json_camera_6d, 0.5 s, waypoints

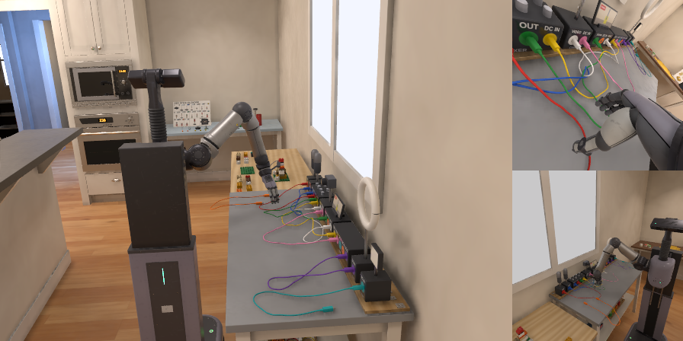R 89 132 2003, 16 90 41, 25 36 -90, 69, tips 13 -1 105, 18 80 105, 4 80 105, -11 80 102. Base. Camera 1582, -4 -96 -29
{"arm": {"position": [0.089, 0.132, 2.003], "rotation": [0.954, -0.243, 0.173, 0.255, 0.362, -0.897], "gripper": 0.069, "thumb": [0.013, -0.001, 0.105], "index": [0.018, 0.080, 0.105], "middle": [0.004, 0.080, 0.105], "ring": [-0.011, 0.080, 0.102]}, "base": [0.000, 0.000, 0.000]}

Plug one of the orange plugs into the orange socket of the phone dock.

{"arm": {"position": [0.004, 0.114, 2.078], "rotation": [0.974, -0.205, -0.098, -0.034, 0.296, -0.955], "gripper": 0.026, "thumb": [0.013, 0.021, 0.105], "index": [0.018, 0.058, 0.105], "middle": [0.004, 0.059, 0.105], "ring": [-0.011, 0.057, 0.102]}, "base": [0.000, 0.000, 0.000]}
